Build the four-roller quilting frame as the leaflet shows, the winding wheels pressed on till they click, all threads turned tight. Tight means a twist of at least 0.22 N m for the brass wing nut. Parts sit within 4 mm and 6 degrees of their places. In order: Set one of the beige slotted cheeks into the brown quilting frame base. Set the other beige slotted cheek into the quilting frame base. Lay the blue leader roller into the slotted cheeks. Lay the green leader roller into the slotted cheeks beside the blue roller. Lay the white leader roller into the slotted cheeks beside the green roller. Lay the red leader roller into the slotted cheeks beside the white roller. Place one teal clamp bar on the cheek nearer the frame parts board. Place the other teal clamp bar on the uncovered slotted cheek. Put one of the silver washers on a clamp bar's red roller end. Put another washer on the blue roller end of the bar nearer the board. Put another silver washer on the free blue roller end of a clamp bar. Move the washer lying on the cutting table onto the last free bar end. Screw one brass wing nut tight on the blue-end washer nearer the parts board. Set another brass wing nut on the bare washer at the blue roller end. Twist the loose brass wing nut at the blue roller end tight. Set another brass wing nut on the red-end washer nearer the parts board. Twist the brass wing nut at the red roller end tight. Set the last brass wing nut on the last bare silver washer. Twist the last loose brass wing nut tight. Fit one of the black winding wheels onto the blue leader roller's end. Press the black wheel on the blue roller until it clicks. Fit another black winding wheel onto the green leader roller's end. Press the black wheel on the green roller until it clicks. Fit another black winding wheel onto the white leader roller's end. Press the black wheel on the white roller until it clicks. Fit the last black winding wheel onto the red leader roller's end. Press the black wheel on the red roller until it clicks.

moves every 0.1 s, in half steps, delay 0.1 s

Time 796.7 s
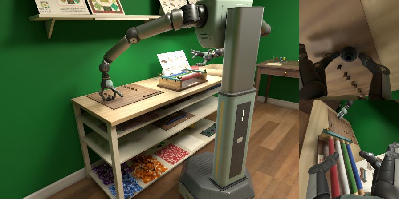C520 R599571679405527484469429563051t500465645i523599633m500534646r477602629e727512653 L416620598502600501401502483049t500534645i523398629m500468647r477400631e476508569

Lt500495500m500505500
Lt500495500m500505500
Lt500495500
Lt500498500m500501500
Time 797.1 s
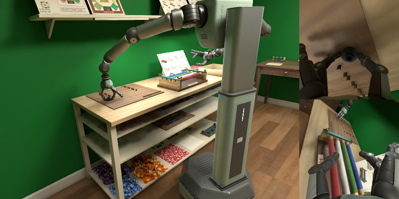C520 R599571679405527484469429563051t500465645i523599633m500534646r477602629e727512653 L416620597501600501401502483039t500530645i523398629m500474647r477400632e476508569

L504498499t500495499i500501501m500508498r500498498
L504494499t500491497i500505504m500515495r500501501
L504484499t500487496i500506505m500520493r500505504
L506464499i500506505r500507505
L512446503t500487497i500506505m500519494r500507505
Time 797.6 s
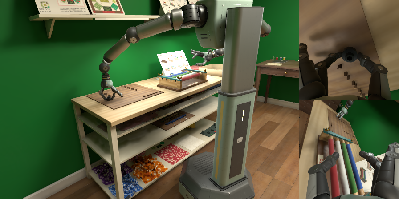C520 R599571679405527484469429564051t500465645i523599633m500534646r477602629e727512653 L417619598502600501401502483034t500528645i523401632m500476646r477402633e476507568

L532434513500498500500i500507505r500507505
L558430527i500507505r500507504
L582440536500496500500i500507504r500507504
L599450544500494500500i500507504r500505503
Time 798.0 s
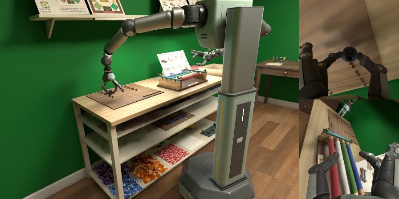C520 R599571679405527484469429563051t500465645i523599633m500534646r477602629e727512653 L423606601501600501402502482034t500528645i523409638m500476646r477410639e472494558

L608452550i500507504r500506503
L607454552498496498500i500507504r500506503e498478500
L609456553498494498500t500488497i500507504m500518494r500504502e502480509
Re497500503 L608456550500494500500r500504502e500482516
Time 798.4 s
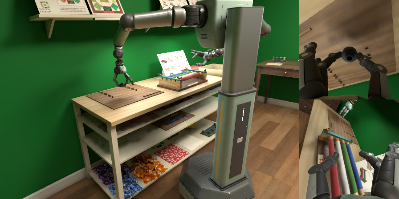C520 R599571679405527484469429563051t500465645i523599633m500534646r477602629e726512653 L445596611501600501402501479034t500528645i523416642m500476646r477418643e471488551

L604458547500494500500
L608456550
L608456550500496498500
L608456550500494498500
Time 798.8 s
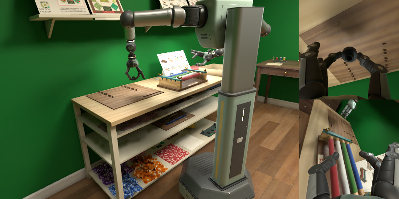C520 R599571679405527484469429563051t500465645i523599633m500534646r477602629e726512653 L468587623501600501403501475034t500528645i523421645m500476646r477421645e471485555

L608456550500494498500e509480559
L604458549501496496500e514462567
L610462551506496489500e515470554
L606472548512494482500e509492533
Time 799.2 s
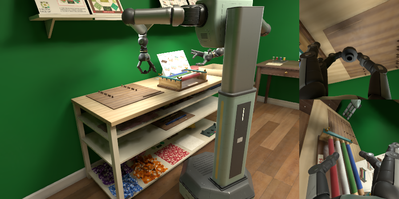C520 R599571679405527484469429563051t500465645i523599633m500534646r477602629e726511653 L491577634502600502404502471034t500528645i523421645m500476646r477422645e473480567

L607480546521496472500i500501500r500501500e498518502
L608486548529496463500
L605494545531496460500
L606492550534496458500m500517495
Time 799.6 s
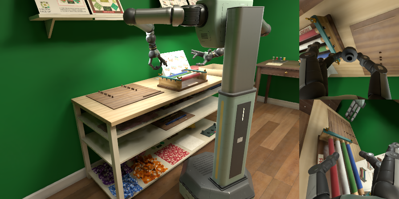C520 R600571679405527484469429564051t500465645i523599633m500534646r477602629e726511653 L515573646519597516408523469034t500528645i523422645m500476646r477423645e473482569

L610492551534496456500
L608494548534496458500
L606494548534496458500e504554499
L608494550534494458500e508558508
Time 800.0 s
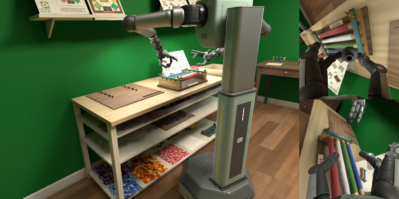C520 R599571679405527484469429564051t500465645i523599633m500534646r477602629e726512653 L539571657546581538421556476034t500527645i523422645m500476646r477423645e473492566

L608494550534494458500e515568518
R498496500 L608496550534494458500t500490497m500517495e523578526
R487490501 L604496547533494460500e530586529
R476482505 L594496545532494464500e538586533
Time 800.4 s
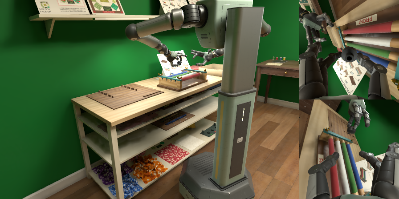C520 R599571679405527484469429564051t500465645i523599633m500534646r477602629e726512653 L563570669565553555442581490034t500527645i523422645m500476646r477423645e476505570

R470478508 L570498534524496473500
R472478508 L545500520516498481500
R483490502 L519506508510498492500
R494502499 L506508501505498497500
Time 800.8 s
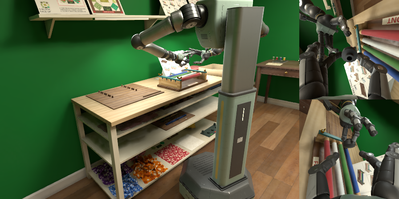C520 R594567681405527484469429563051t500465645i523599633m500534646r477602629e724513655 L579568677572528564460592504034t500528645i523422645m500476646r477423645e483519576

R499504496 L500506498
L501502496
hold
hold
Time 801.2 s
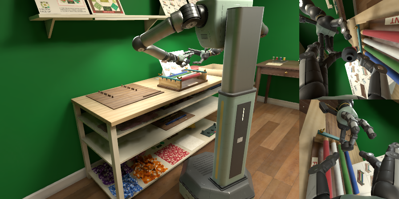C520 R593568681405527484469429563051t500465645i523599633m500534646r477602629e723514655 L580570678572526565462592505034t500528645i523422645m500476646r477423645e484522576

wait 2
L497498497
R499498496 L497500495
hold
R498498498
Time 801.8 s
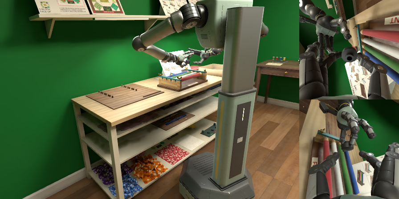C520 R593568681405527484469429563051t500465645i523599633m500534646r477602629e723514655 L580570677572526565462592505034t500528645i523422645m500476646r477423645e484521576

R498498498 L498498498
hold
R497500497
R491502494
R483504492
R476508489500502500500
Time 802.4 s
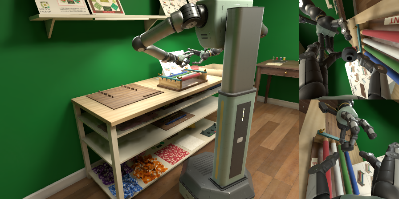C520 R591568680405527484469429563051t500465645i523599633m500534646r477602629e722515656 L580570677572526565462592505034t500528645i523422645m500476646r477423645e484522576

R472512488
R468512487
R474510490502500498500
R481506492
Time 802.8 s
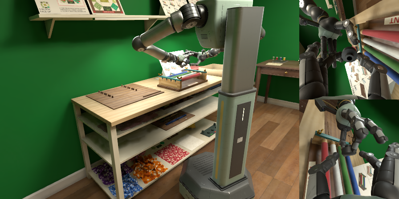C520 R585571678405527484469429564051t500465645i523599633m500534646r477602629e719519657 L580570677571526565462592505034t500528645i523422645m500476646r477423645e484521576

R489504495500502498500
hold
hold
hold
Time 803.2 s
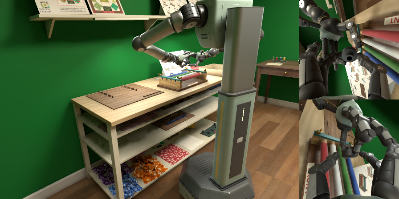C520 R583572678405528485469429563051t500465645i523599633m500534646r477602629e717520658 L580570677572526565462592505034t500528645i523422645m500476646r477423645e484521576

Rt500504500m500497500 L500498498
Rt500507500m500493500
Rt500505500m500490500
Rt500505500m500496500
Rt500505500m500501500
Rt500503499i500504497m500496499
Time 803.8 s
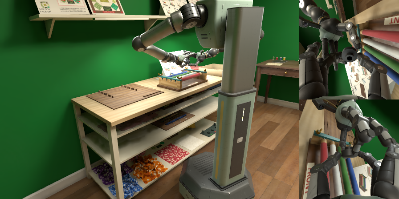C520 R583572678405528485469429563041t500470645i523599633m500528647r477602629e717520658 L580570677572526565462592505034t500528645i523422645m500476646r477423645e484522576

Rt500511497i500502498m500482495r500497503
Rt500519494i500498501m500468489r500495505
Rt500522492i500494505m500465486r500494505
Rt500522492i500494505r500494505
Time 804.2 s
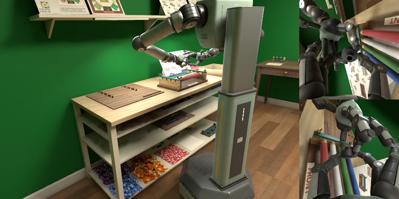C520 R583572678405528485469429563035t500473645i523599632m500526646r477600632e717520658 L580570677572526565462592505034t500528645i523422645m500476646r477423645e484522576

Rt500522492i500494505m500466486r500494505
Rt500520493i500494505m500468487r500493505
Rt500519494i500494504m500470489 Lt500492498m500512497
Rt500518494i500496503m500471489r500495504 Lt500497499m500504499
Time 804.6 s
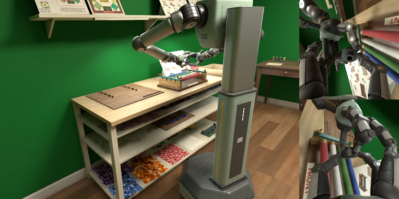C520 R583572678405528485469429564035t500474644i523593638m500526646r477592638e717520658 L580570677572526565462592505034t500528645i523422645m500476646r477423645e484522576

Rt500517494r500494503 Lt500501500m500499500
Rt500512497i500501499m500479494r500494503
Rt500510497m500483495 Lt500501500
Rt500507499m500487497r500494503 Lt500501500m500499500
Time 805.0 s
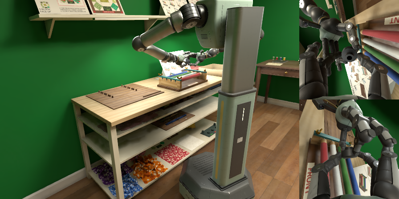C520 R583572678405528485469429564035t500474644i523588641m500527646r477585642e717520658 L580570677572526565462592505038t500529645i523422645m500474647r477423645e484522576

Ri500497501r500494503 L499498496t500503500m500497500
Ri500496502 Lt500507500i500492496m500492500r500492496
Rt500508498i500495503m500488497r500496502 L499498496i500486492m500493500r500484491
R500498498i500494503 L494496490t500504500i500486492r500483491
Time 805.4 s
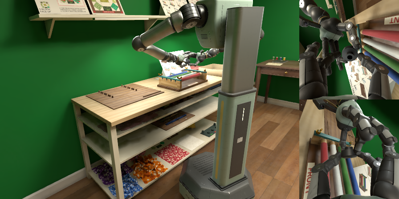C520 R583572678405528485469429563036t500473645i523585642m500526646r477579645e717520658 L580570677571526565462592505045t500533645i523419644m500470647r477419644e483521576

R504498499 L485494484t500501500i500487491r500484490
R517500506 L470492477499504506500i500489492r500489492
R535502518502500498500 L461492473499510514500i500491494r500493494
R562506534503500495500i500497501 L451498479498522526500
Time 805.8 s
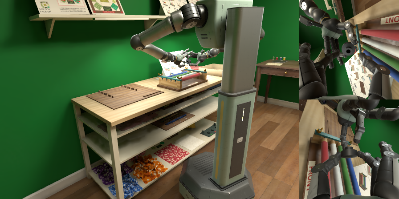C520 R586572679405528485469429563036t500473645i523580644m500526646r477577645e718520657 L575569674572529563459591506051t500535645i523403634m500467647r477401632e481519573

R588508548506498493500 L444506486495534540500i500496497e481426520
R602510557506498493500 L442512493493540550500r500497497e492416547
R610512561506500493500 L441514497494544556500e503416562
R612514559506500491500 L441514497493548558500e515416573
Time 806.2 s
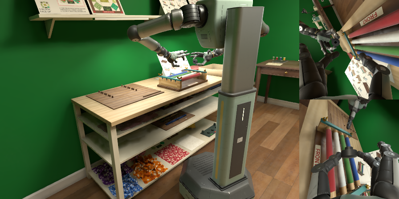C520 R605575690407533486465429561036t500473645i523577645m500526646r477577646e724512655 L563571671573552544436575516051t500535645i523399630m500467647r477400632e477505575

R612512559506498491500m500487497 L442514495491548558500e527412584
R608510558504498493500t500509497m500486496 L444518494491546558500i500498498e538416586
R608512560504500491500t500511497m500483495 L444520494493548560500e553426587
R606514558506500491500t500512497m500482495 L446524492493548560500e561434587
